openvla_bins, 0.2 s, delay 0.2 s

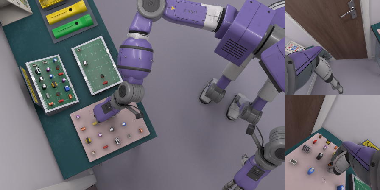R -138 88 1242, -6 22 97, -91 39 -14, 11, tips 15 28 125, 15 66 126, 6 44 74, -10 41 66. L 292 245 1004, -2 21 98, 53 -83 18, 96, tips 15 12 123, 21 -106 124, 4 -106 125, -13 -107 122. Base. Camera 2048, 2 -21 -98

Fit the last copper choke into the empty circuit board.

128 128 128 128 128 128 4 128 129 128 129 126 128 128 128 128 128 128 128 128 128 128 128 128 128 255 128 128 128 128 128 128 128 128 128 128 128 128 128 128 128
